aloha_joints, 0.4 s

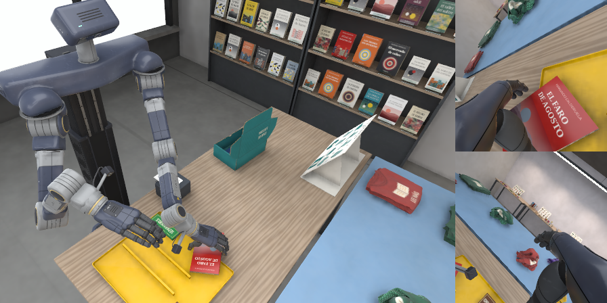R joints 41 45 -28 105 44 -80 -8, 572 -237 349, 40 14 -91, 85 31 42, 96, tips 15 -22 117, 21 116 118, 4 117 119, -13 118 115, -28 114 95. L joints -30 53 -11 28 -31 -73 77, 621 -9 34, -2 10 -100, -83 -55 -4, 96, tips 15 23 117, 21 -116 118, 4 -117 120, -12 -117 115, -28 -114 95. Torso joints 649. Base. Camera 1010 -479 1088, -44 61 -66, 77 63 7
[-0.528, 0.916, -0.200, 0.486, -0.542, -1.272, 1.352, 1.00, 0.015, 0.023, 0.117, 0.021, -0.116, 0.118, 0.004, -0.117, 0.120, -0.012, -0.117, 0.115, -0.028, -0.114, 0.095, 0.707, 0.782, -0.493, 1.837, 0.771, -1.403, -0.143, 1.00, 0.015, -0.022, 0.117, 0.021, 0.116, 0.118, 0.004, 0.117, 0.119, -0.013, 0.118, 0.115, -0.028, 0.114, 0.095, 0.649, 0.000, 0.000, 0.000]

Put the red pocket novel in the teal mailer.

[-0.536, 0.929, -0.205, 0.407, -0.549, -1.218, 1.395, 1.00, 0.015, 0.023, 0.117, 0.021, -0.116, 0.118, 0.004, -0.116, 0.120, -0.012, -0.117, 0.115, -0.028, -0.114, 0.095, 0.708, 0.782, -0.492, 1.836, 0.772, -1.404, -0.144, 1.00, 0.015, -0.023, 0.118, 0.021, 0.116, 0.118, 0.004, 0.117, 0.120, -0.013, 0.118, 0.115, -0.028, 0.114, 0.095, 0.649, 0.000, 0.000, 0.000]
